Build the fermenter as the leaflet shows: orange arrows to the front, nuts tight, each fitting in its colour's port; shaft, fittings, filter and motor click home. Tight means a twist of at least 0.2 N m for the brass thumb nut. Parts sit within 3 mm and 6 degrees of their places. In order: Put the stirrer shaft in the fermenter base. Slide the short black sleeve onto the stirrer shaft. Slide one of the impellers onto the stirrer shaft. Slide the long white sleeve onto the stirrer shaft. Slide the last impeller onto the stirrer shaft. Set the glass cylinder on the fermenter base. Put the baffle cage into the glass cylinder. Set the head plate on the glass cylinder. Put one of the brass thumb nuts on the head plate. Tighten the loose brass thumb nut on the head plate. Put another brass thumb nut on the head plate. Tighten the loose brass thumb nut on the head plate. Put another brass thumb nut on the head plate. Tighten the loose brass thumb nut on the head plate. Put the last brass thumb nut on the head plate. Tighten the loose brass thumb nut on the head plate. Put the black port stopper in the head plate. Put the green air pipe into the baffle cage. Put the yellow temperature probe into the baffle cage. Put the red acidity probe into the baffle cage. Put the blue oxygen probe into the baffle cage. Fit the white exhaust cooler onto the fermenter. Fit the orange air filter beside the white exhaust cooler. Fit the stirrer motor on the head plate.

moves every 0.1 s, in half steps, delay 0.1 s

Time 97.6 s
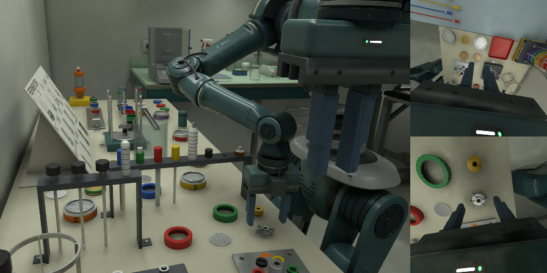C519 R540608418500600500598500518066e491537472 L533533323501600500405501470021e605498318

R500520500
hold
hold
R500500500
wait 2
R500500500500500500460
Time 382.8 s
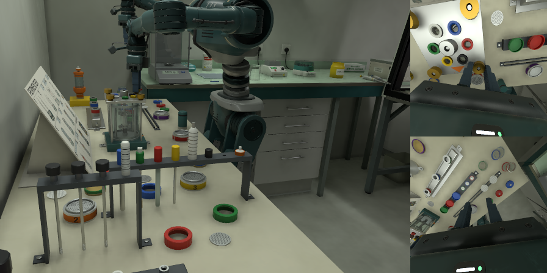C519 R411533678500600500524500597034e464499727 L441567564500600500501500600025e477501499

L499500497500522500500
L499500497498540499500
L501500498498534499500
hold
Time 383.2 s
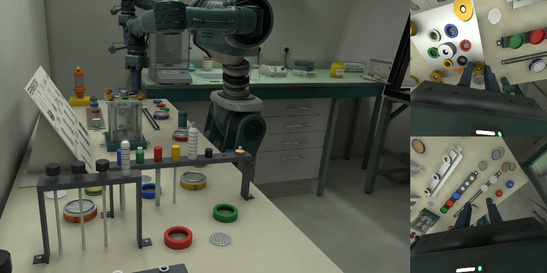C519 R411533678500600500524500597034e464499727 L441567564500600500517500599026e477501499

L499500497
hold
L499500497500502500510
L499500497500502500508
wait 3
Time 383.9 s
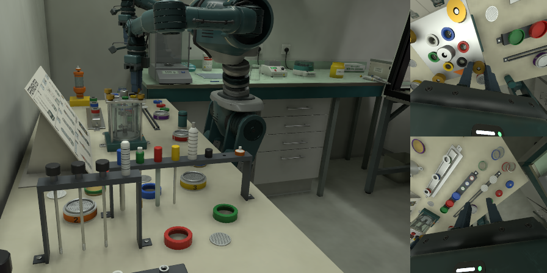C519 R411533678500600500524500597034e464499727 L441567564500600500520500598026e477501499

hold
hold
hold
hold
hold
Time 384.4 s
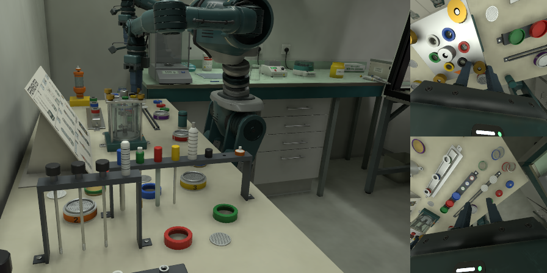C519 R411533678500600500524500597034e464499727 L441567563500600500520500598034e477501499

L500476500499500502503
L502456497499498502500
L510454483500484500500
L519468467501466498500
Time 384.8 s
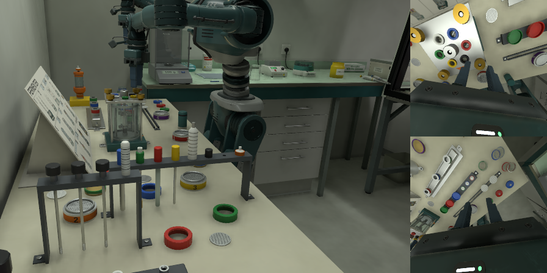C519 R411533678500600500524500597034e464499727 L442560562499600500516500599037e479497497

L527482451500448500500
L534494441500438500500
L537502436500434500500
L536504435500432500500
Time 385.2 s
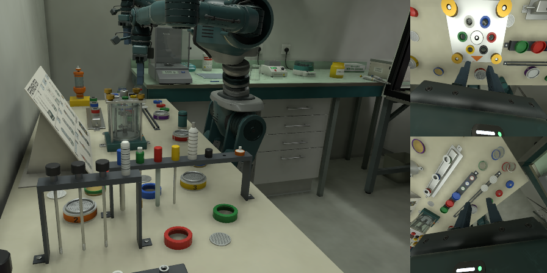C519 R411533678500600500524500597034e464499727 L449557550499600500474500597037e489496488

L536504435500432500500
L537502436500432500500
L537502436500432500500e571496463
L536502435500432500500
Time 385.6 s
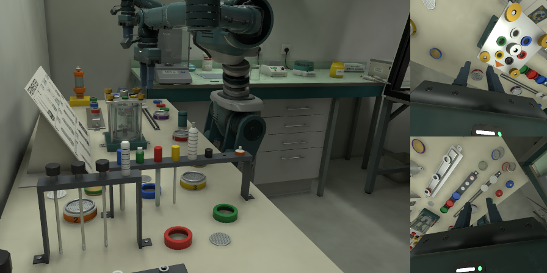C519 R411533678500600500524500597034e464499727 L457558537499600500431500572037e503497479

L536502435500432500500
L536502435500432500500
L537502436500432500500
L537500436500432500500
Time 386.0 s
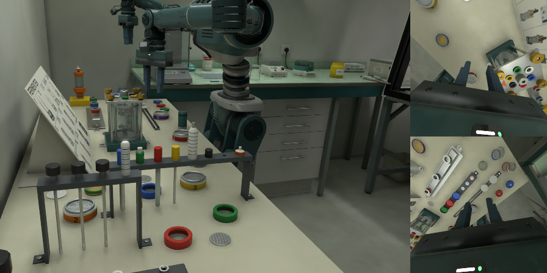C519 R411533678500600500524500597034e464499727 L464558523499600500405499530037e520498473

L536502435500432500500
L536502435500432500500
L536502435500432500500
L537502436500432500500
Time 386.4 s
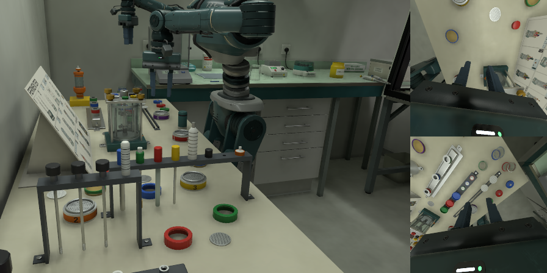C519 R411533678500600500524500597034e464499727 L472559510499600500402499480037e537499472

L536502435500432500500
L535502437500432500500
L535502437500432500500
L536502435500432500500
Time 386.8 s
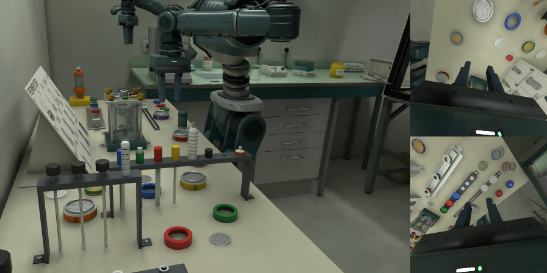C519 R411533678500600500524500597034e464499727 L480559496500600500424500435037e551500473

L536502435500434500500
L537502436500434500500
L537502436500432500500
L536502435500432500500
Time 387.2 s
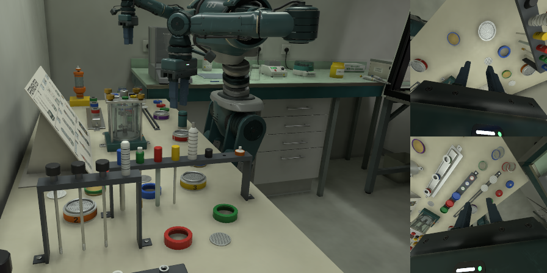C519 R411533678500600500524500597034e464499727 L488560482500600500465500406037e562501476

Re500498500 L535502437500432500500e538508515
L535502437498432499500
L536500435497432501500
L537502436500434500500
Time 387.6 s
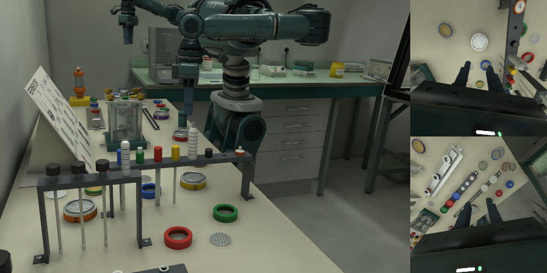C519 R411533678500600500524500597034e464499727 L496560469500600500514500401037e570502479

L537502436500434500500
L536502435500434500500
L533506440500436500500e514506508
L529510447500444500500e508510507
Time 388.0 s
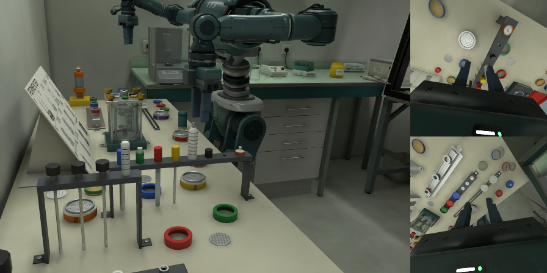C519 R411533678500600500524500597034e464499727 L504561455500600501559501419037e573502481

L523520458498456499500e503506502
L517530471497470501500
L508538486500484500500
L502534497
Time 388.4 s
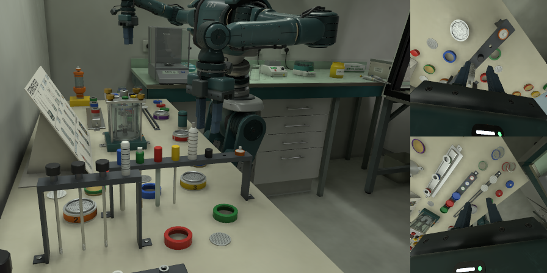C519 R411533678500600500524500597034e464499727 L507567449500600500577500436037e574503481

L499522502
L500508500
hold
L500500500
hold
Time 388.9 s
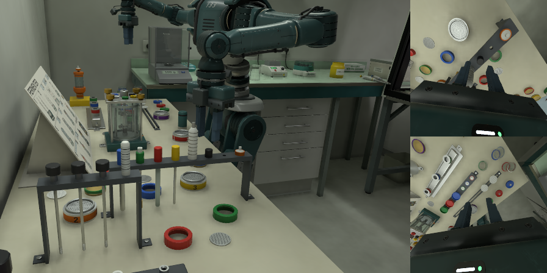C519 R411533678500600500524500597034e464499727 L507570449500600500577500436037e574503481

hold
L504520498
L506540497498500499500
L506544497
L503536499
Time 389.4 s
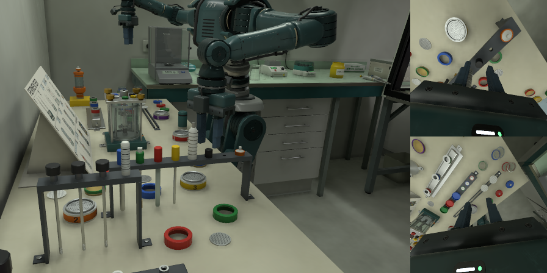C519 R411533678500600500524500597034e464499727 L508576448500600500577500436037e573502481

L500520500
hold
L500500500
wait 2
L500500500500500500463
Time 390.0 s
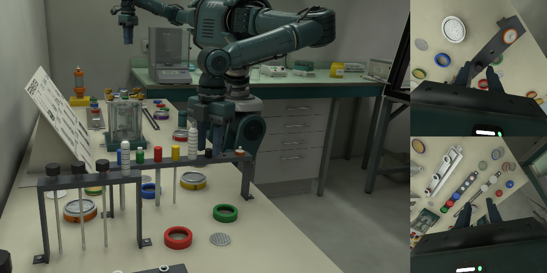C519 R411533678500600500524500597034e464499727 L508578448500600499577499436037e572502480

hold
hold
hold
hold
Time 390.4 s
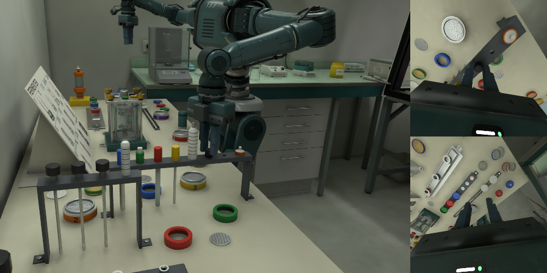C519 R411533678500600500524500597034e464499727 L508578448500600499577499436018e572502480

hold
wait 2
L500478500
L499458502
L495456509
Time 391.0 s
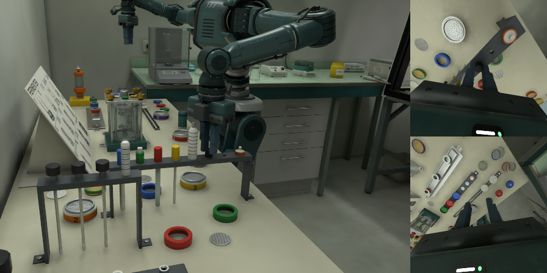C519 R411533678500600500524500597034e464499727 L508575448500600499577500436017e573502481

L488468521
L471476546
L454480570
L445480586
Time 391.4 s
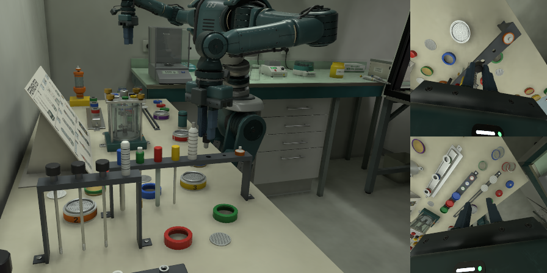C519 R411533678500600500524500597034e464499727 L504569455500600499577500436017e572502480

L442480591
L442478591
L442478591
L442478591
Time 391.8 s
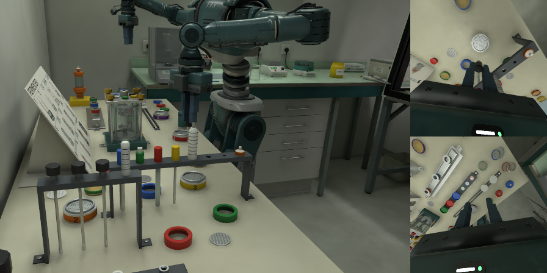C519 R411533678500600500524500597034e464499727 L492564474500600499577499436017e564501477

L442478591502500501500
L442478591
Re500502500 L442480591e415488483
L442480591
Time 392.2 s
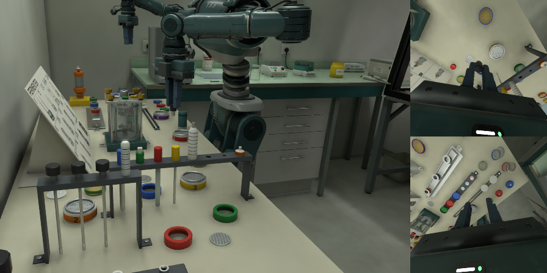C519 R411533678500600500524500597034e464499727 L479560494500600500577500436017e548500472

L439476592
L441478593
L442478591e393482509
L442480591e392478518
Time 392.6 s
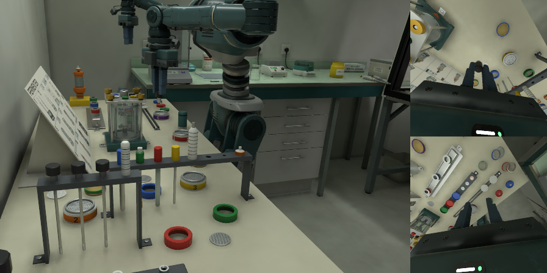C519 R411533678500600500524500597034e464499727 L466555513501600500577499436017e525497472

L440478590501500503500e393476528
L442478591
L442478591
L442478591
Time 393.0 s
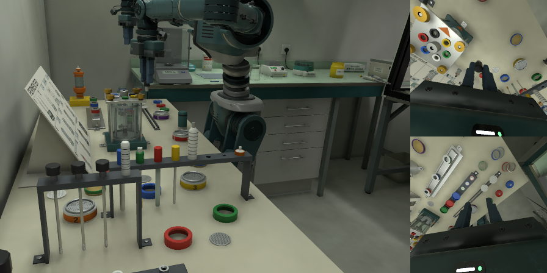C519 R411533678500600500524500597034e464500727 L454550532500600500577500436017e502492480

L443480589
L449490579
L459504566502500501500
L472526544
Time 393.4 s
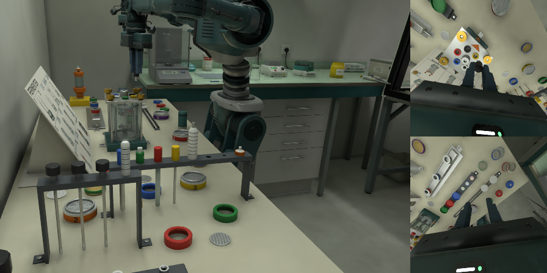C519 R411533678500600500524500597034e464500727 L442547550500600500577500436017e485491492

L484542523
L493546508
L499538502e497512501
L500522500
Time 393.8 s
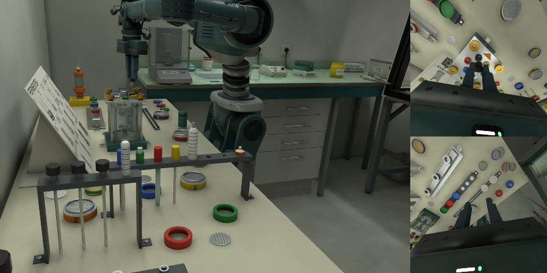C519 R411533678500600500524500597034e464499727 L439555555500600500577500436017e482494494

hold
hold
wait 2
L500514500
L502526501
